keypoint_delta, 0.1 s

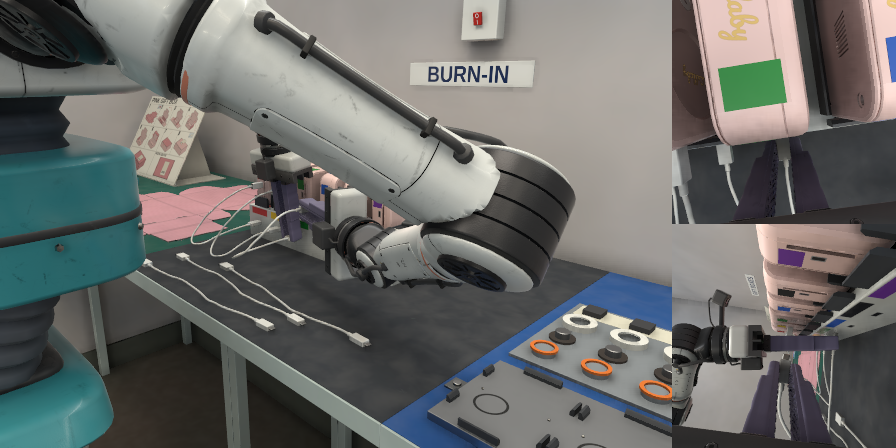R -47 222 854, -43 -1 90, 0 100 0, 12. L -89 303 985, 11 99 11, 68 0 -73, 15. Base. Camera 349, 0 28 96, 100 0 0

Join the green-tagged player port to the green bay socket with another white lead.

R501501501500512499500488499 L510500510494500513514500491 B500500500
